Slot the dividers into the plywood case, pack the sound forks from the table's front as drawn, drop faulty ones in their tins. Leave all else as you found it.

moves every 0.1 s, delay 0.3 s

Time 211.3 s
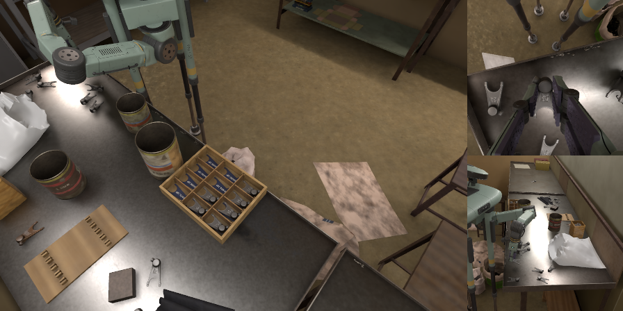C555 R320688520512599506561497421020e362645443

R523500449495473498500
R523500449495473498500
R523500448495472498500
R524500448495472499500
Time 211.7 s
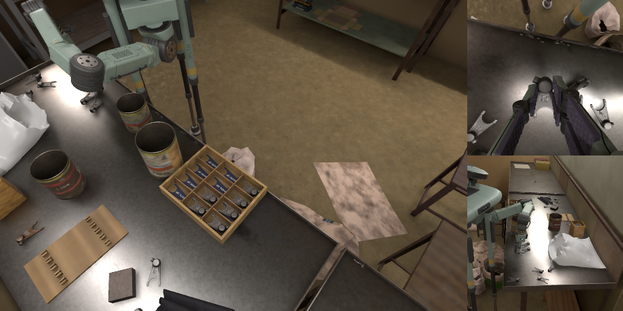C555 R330687498512599505588492453020e383642429

R523500450495473499500
R524500449495473499500
R523500449495473499500
R523500449495473499500
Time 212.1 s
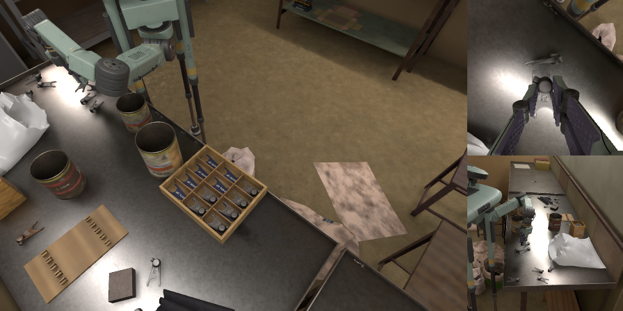C555 R340687476512599504599488493020e406640423

R523499449496473499500
R522499450496473499500
R523500450495473499500
R524500449495473500500
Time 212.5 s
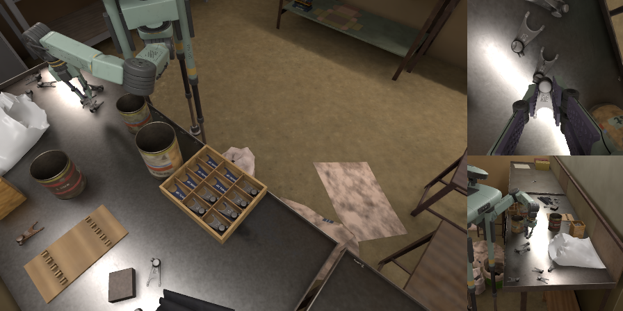C555 R350687453512599502593488535020e427639422

R523500449495473500500
R522500450495473500500
R523500449495473499500
R523499449495473500500
